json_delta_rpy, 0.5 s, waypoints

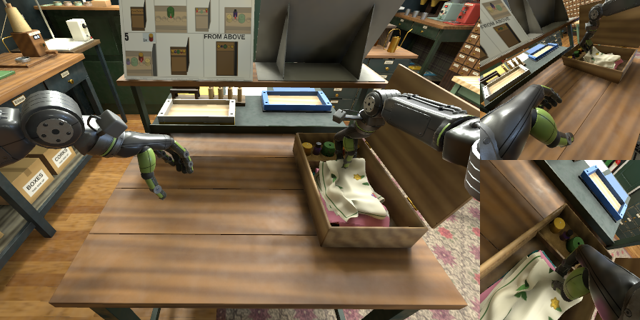R 643 -320 79, -33 -6 -94, 93 16 -33, 0, tips 15 31 123, 21 46 124, 8 46 125, -13 47 122, -28 49 109. L 437 146 206, -16 -33 -93, -88 47 -1, 66, tips 15 -6 125, 21 -87 125, 4 -87 126, -12 -88 121, -27 -90 109. Base. Head 0 40. Camera 108 12 541, 76 -1 -65, 0 -100 1

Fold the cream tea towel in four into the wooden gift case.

{"right": {"position": {"x": -13.5, "y": -1.4, "z": 25.2}, "rotation": {"roll": 0.6, "pitch": -5.3, "yaw": 0.0}, "thumb": {"thumb_x": 3.2, "thumb_y": 26.8, "thumb_z": -10.2}, "index": {"index_x": -2.2, "index_y": -13.8, "index_z": -7.5}, "middle": {"middle_x": -2.3, "middle_y": -7.9, "middle_z": -4.5}, "ring": {"ring_x": 0.1, "ring_y": -0.3, "ring_z": -0.1}, "little": {"little_x": 0.1, "little_y": 0.0, "little_z": 0.0}}, "left": {"position": {"x": 3.5, "y": -11.5, "z": 8.6}, "rotation": {"roll": -2.5, "pitch": 1.2, "yaw": 2.3}, "grip": 0.58, "thumb": {"thumb_x": 0.0, "thumb_y": -4.0, "thumb_z": 0.0}, "index": {"index_x": 0.0, "index_y": 6.2, "index_z": 0.0}, "middle": {"middle_x": 0.0, "middle_y": 6.1, "middle_z": 0.0}, "ring": {"ring_x": 0.0, "ring_y": 6.1, "ring_z": 0.0}, "little": {"little_x": 0.2, "little_y": 5.6, "little_z": 0.4}}, "base": {"forward": 0.0, "left": -0.1, "turn_left": 0.0}}
